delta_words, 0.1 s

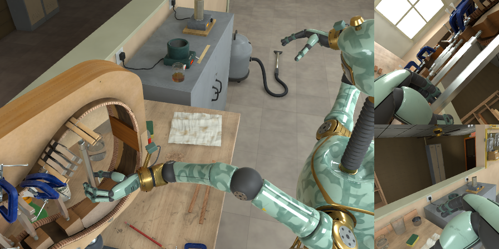R 316 497 947, -82 56 -13, -19 -6 98, 81, tips 13 -10 103, 18 89 104, 3 90 105. L -235 647 554, -96 -4 28, 29 -7 96, 23, tips 13 -21 105, 18 -56 106, 4 -57 105. Camera 1921, 0 64 77, 100 0 0

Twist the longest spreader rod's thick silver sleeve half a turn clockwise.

R right 0 tipaway 0 L right 0 close 10t500495500i500507500m500505500
